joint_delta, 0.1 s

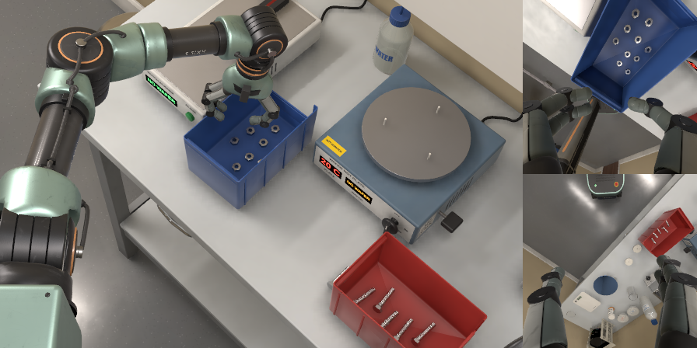R joints 109 -23 2 8 -109 -65, 623 19 517, 0 0 -100, 0 100 0, 126, tips 0 -75 146, 12 74 147, -12 74 147. L joints -12 82 70 -93 88 -31, 329 671 195, -18 -8 -98, 97 -19 -16, 45, tips 0 32 130, 12 -30 131, -12 -31 131. Torso joints 884. Camera 335 -222 1563, 3 49 -87, 100 -1 3

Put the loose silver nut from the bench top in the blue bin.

done
